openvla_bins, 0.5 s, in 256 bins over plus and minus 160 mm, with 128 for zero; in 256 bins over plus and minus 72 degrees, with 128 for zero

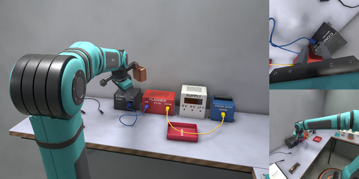R -47 29 1148, 13 69 71, -61 -51 60, 36. Camera 543, 0 -93 -36

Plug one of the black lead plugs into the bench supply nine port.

99 126 131 119 192 144 84
